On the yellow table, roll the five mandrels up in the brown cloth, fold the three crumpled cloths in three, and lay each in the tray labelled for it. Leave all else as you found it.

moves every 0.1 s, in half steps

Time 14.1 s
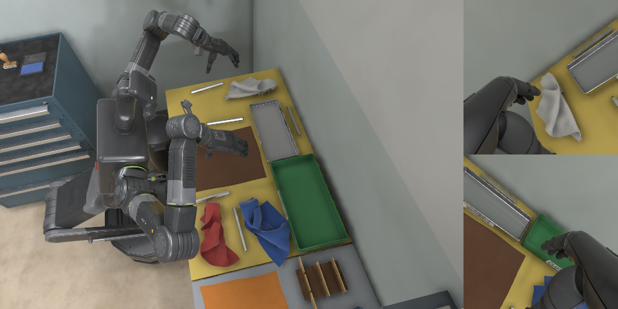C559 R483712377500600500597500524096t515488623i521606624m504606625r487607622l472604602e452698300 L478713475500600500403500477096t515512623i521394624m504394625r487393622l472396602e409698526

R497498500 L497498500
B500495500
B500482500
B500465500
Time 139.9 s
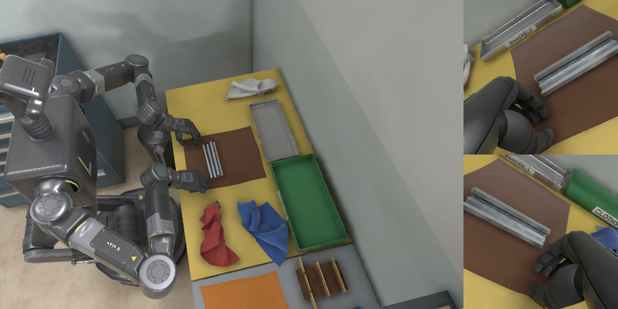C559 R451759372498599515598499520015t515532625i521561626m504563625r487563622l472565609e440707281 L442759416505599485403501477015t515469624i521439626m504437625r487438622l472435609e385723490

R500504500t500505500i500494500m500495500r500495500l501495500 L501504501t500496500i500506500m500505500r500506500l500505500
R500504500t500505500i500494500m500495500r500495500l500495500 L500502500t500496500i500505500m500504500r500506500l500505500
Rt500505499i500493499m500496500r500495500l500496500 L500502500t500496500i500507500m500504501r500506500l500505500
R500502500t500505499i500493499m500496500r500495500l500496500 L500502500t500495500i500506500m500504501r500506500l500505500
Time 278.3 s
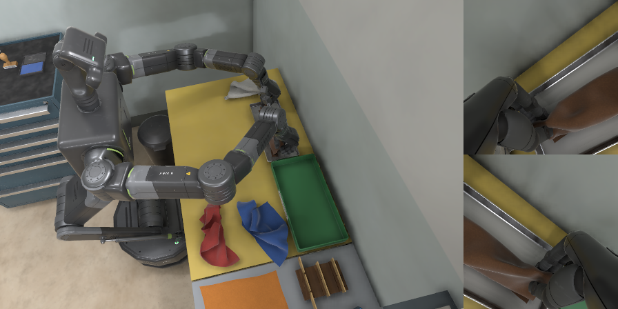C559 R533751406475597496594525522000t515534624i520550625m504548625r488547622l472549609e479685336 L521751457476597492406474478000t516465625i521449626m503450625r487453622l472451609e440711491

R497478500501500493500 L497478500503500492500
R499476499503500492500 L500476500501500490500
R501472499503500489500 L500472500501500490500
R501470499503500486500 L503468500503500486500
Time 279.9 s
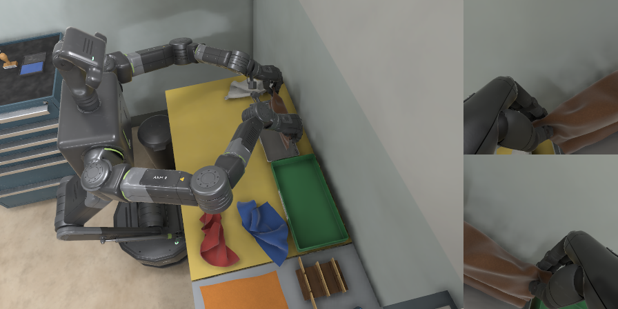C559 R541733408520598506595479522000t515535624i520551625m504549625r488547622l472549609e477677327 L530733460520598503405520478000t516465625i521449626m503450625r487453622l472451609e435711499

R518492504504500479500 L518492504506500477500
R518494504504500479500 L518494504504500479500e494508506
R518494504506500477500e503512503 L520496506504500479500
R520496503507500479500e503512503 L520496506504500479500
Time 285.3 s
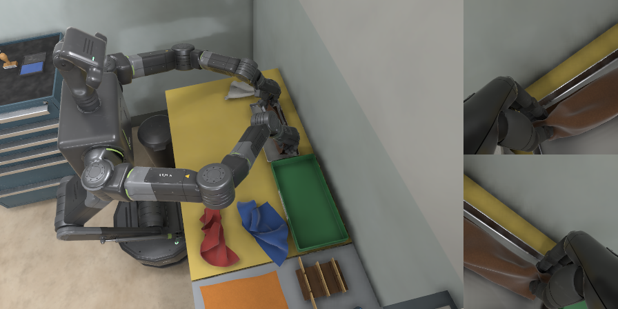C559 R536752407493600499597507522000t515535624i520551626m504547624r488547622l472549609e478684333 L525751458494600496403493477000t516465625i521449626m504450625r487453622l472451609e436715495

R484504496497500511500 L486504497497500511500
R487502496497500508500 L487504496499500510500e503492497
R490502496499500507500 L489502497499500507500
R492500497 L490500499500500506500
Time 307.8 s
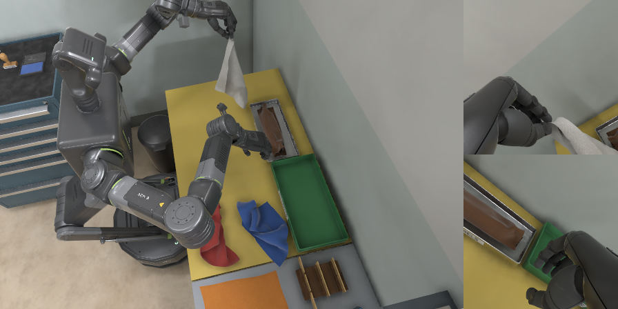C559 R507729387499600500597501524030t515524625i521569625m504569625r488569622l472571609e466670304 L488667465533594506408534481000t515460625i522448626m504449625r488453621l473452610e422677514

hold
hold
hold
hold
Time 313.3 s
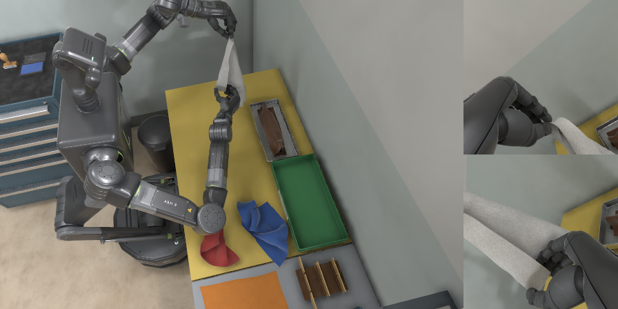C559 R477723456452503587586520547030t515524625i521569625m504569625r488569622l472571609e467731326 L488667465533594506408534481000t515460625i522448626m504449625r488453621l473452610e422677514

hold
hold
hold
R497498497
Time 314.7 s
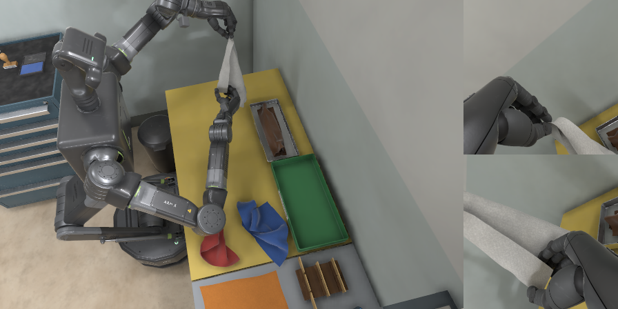C559 R477723456452503587586520547023t515528625i521567625m504566625r488565622l472568609e467731326 L488667465533594506408534481000t515460625i522448626m504449625r488453621l473452610e422677514

R500498494t500506500i500496500m500495500r500494500l500495500
Rt500505500i500496500m500495500r500494500l500495500
Rt500505500i500496500m500495500r500494500l500495500
Rt500505500i500496500m500495500r500494500l500495500
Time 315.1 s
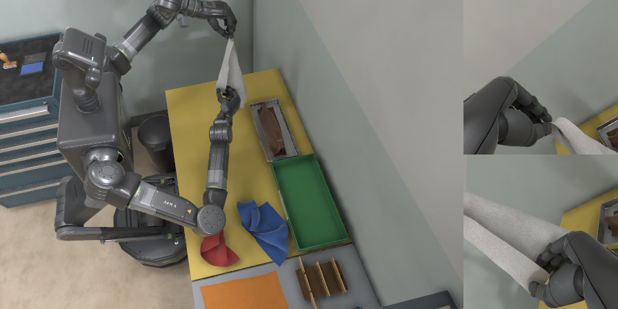C559 R477723455452503587586520547012t515535625i521562625m504560625r488558622l472562609e467730325 L488667465533594506408534481000t515460625i522448626m504449625r488453621l473452610e422677514

Rt500505500i500496500m500495500r500494500l500495500
Rt500505500i500496500m500495500r500494500l500495500
Rt500505500i500496500m500495500r500494499l501495500
Rt500506500i500496500m500495500r500494499l501495500
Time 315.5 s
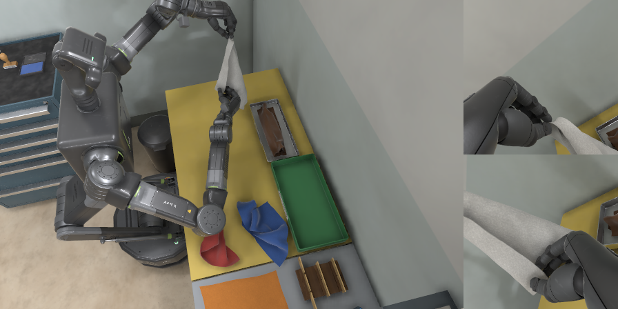C559 R477723455452503587586520547002t515540625i521558625m504555625r488552622l472557609e467730325 L488667465533594506408534481000t515460625i522448626m504449625r488453621l473452610e422677514

Rt500506500i500496500m500495500r500495500l500495500
Rt500506500i500495500m500494500l500495500
Ri500494500m500493499l500495500
Ri500493500
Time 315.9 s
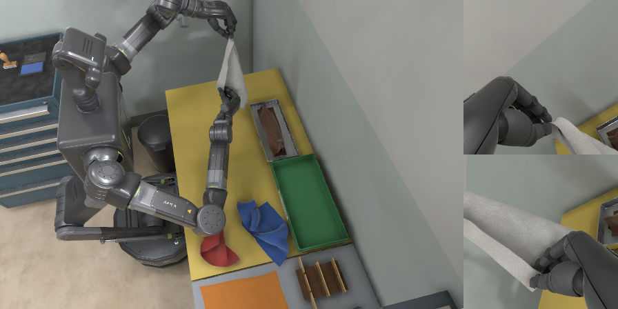C559 R477723455452503587586520547000t516541626i521556627m503551627r488547622l472551609e467730325 L488667465533594506408534481000t515460625i522448626m504449625r488453621l473452610e422677514

Ri500491498
Rt500510497i499494498m501496498
Rt500516495i499492497m501495497
Rt501522493i498490496m501493497
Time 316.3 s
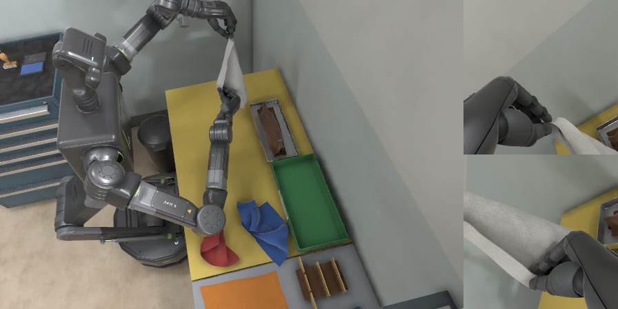C559 R477723455452503587586520547000t515539627i521553626m503549626r488547622l472549609e467730325 L488667465533594506408534481000t515460625i522448626m504449625r488453621l473452610e422677514

Rt501524492i499490496
hold
hold
hold
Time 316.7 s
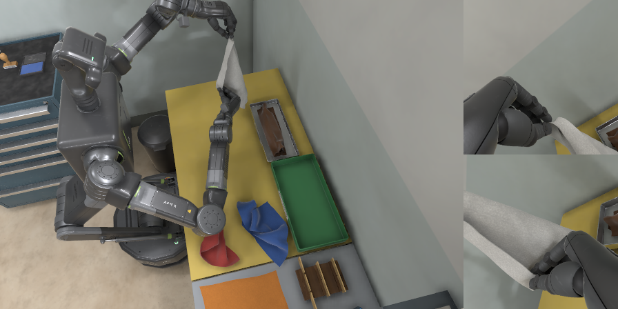C559 R477723455452503587586520547000t515539626i522553626m503549627r488547622l472549609e467730325 L488667465533594506408534481000t515460625i522448626m504449625r488453621l473452610e422677514

hold
hold
hold
hold
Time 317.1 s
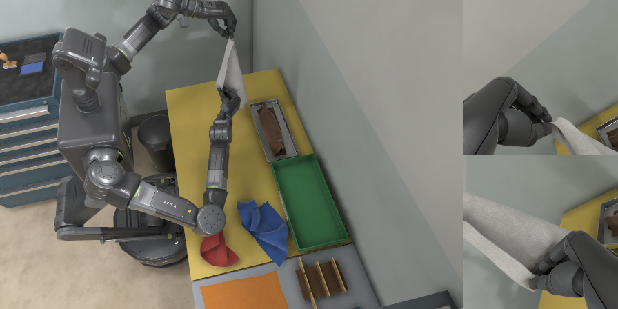C559 R477723455452503587586520547000t515539626i522553626m503548627r488547622l472549609e467730325 L488667465533594506408534481000t515460625i522448626m504449625r488453621l473452610e422677514

hold
hold
hold
hold
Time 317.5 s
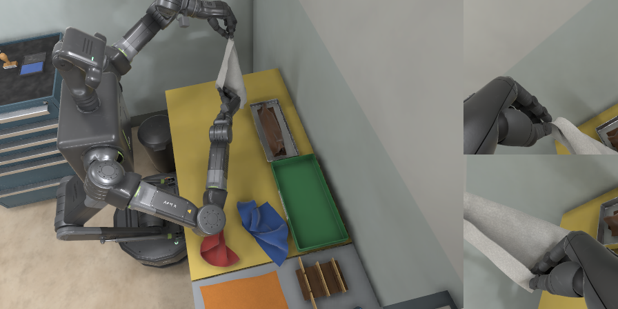C559 R477723455452503587586520547000t515539626i522553626m503548627r488547622l472549609e467730325 L488667465533594506408534481000t515460625i522448626m504449625r488453621l473452610e422677514

hold
hold
hold
hold
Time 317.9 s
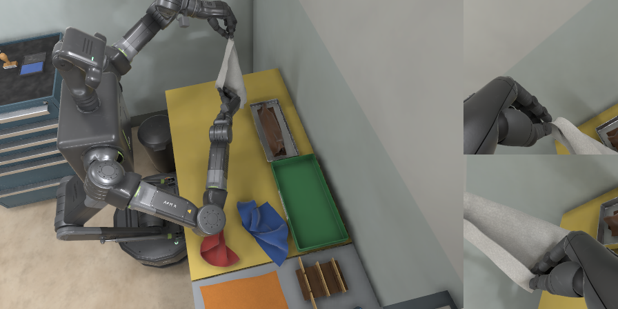C559 R477723455452503587586520547000t515539626i522553626m503549627r488547622l472549609e467730325 L488667465533594506408534481000t515460625i522448626m504449625r488453621l473452610e422677514

hold
hold
hold
hold
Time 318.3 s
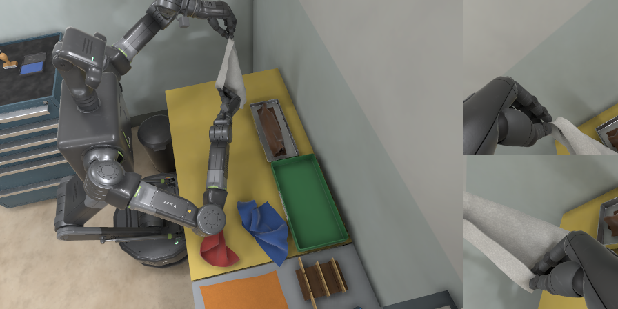C559 R477723455452503587586520547000t515539626i522553626m503548627r488547622l472549609e467730325 L488667465533594506408534481000t515460625i522448626m504449625r488453621l473452610e422677514

hold
hold
hold
hold
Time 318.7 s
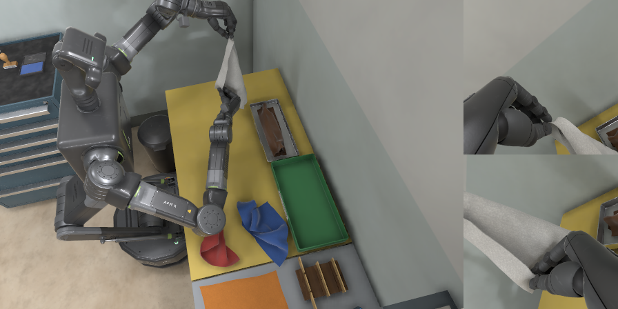C559 R477723455452503587586520547000t515539626i522553626m503548627r488547622l472549609e467730325 L488667465533594506408534481000t515460625i522448626m504449625r488453621l473452610e422677514

hold
hold
hold
hold
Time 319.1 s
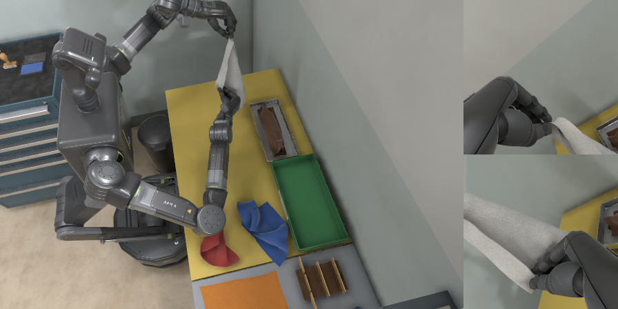C559 R477723455452503587586520547000t515539626i522553626m503548627r488547622l472549609e467730325 L488667465533594506408534481000t515460625i522448626m504449625r488453621l473452610e422677514

hold
hold
hold
hold
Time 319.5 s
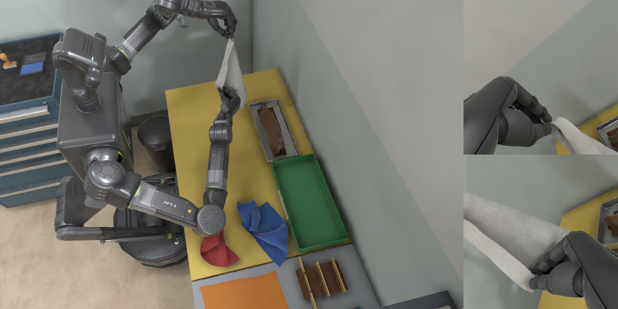C559 R477723455452503587586520547000t515539626i522553626m503548627r488547622l472549609e467730325 L488667465533594506408534481000t515460625i522448626m504449625r488453621l473452610e422677514

hold
hold
hold
hold
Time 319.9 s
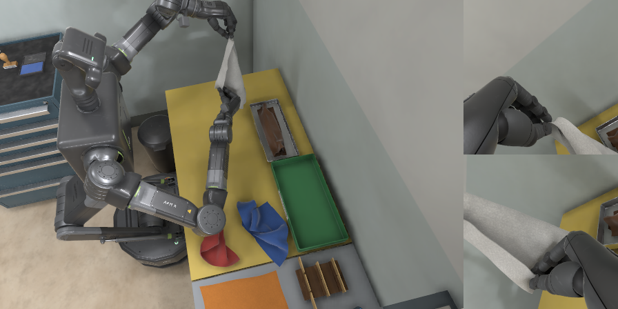C559 R477723455452503587586520547000t515539626i522553626m503548627r488547622l472549609e467730325 L488667465533594506408534481000t515460625i522448626m504449625r488453621l473452610e422677514

hold
hold
R500496489496502496500 L499498496
R504494479492502494500e509476480 L499500496501500501500
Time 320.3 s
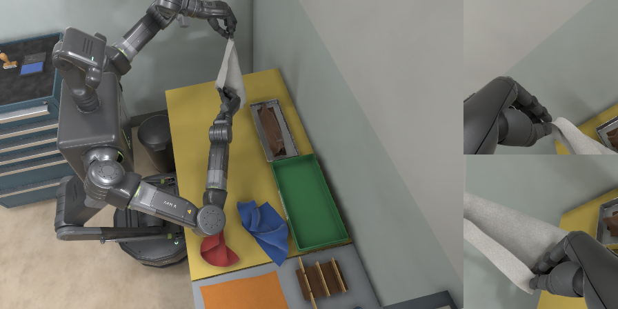C559 R477723454452505588587520546000t515539626i522553626m503548627r488547622l472549609e467730325 L488667465533594506408534481000t515460625i522448626m504449625r488453621l473452610e422677514

R507490468486502491500 L499502493
R507488462485502490500 L497502491500498503500
R507486456482502487500 L497504491
R509486452479502487500 L497504491500500503500e499492499
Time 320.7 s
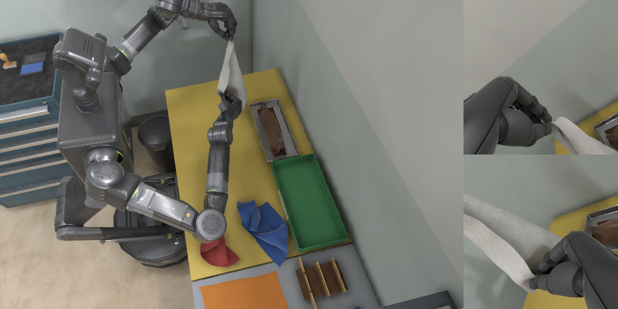C559 R479722447454517587589519542000t515539626i522553626m503549627r488547622l472549609e469723319 L488668464532595507408533480000t515460625i522448626m504449625r488453621l473452610e423677514

R512482446476502487500 L497506491500500503500e494486500
R513478442473502484500 L499506490499500504500e494484500
R512476441472502483500 L497508489499498504500e500490497
R513474439469502480500 L499508487499500504500
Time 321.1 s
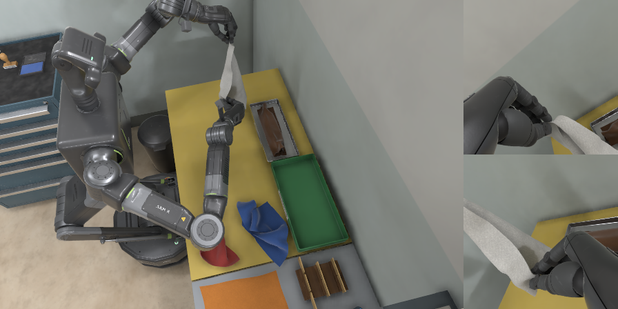C559 R482719436459537583591517538000t515539626i522553626m503549627r488547622l472549609e470711310 L487670462529595506407530480000t515460625i522448626m504449625r488453621l473452610e422675514

R515470441469504480500 L497508489499500504500
R513468442468504481500 L499508490499500504500e499490499
R515464444468504481500 L499508490500498506500e499488499
R515462446468502481500 L499508490500498506500e499482496
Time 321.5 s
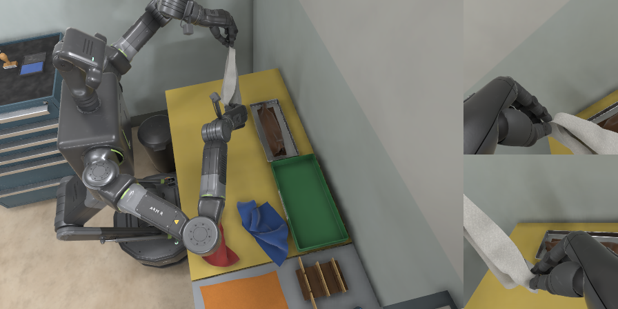C559 R485714424467558574594513532000t515539626i522553626m503549627r488547622l472549609e469698304 L487672460526596506406526479000t515460625i522448626m504449625r488453621l473452610e422673513

R515458449469502480500 L497508489
R515462452468502481500 L497510489499500504500
R515458455468504481500 L497508489499500504500
R514456458468504481500 L497508489499500504500
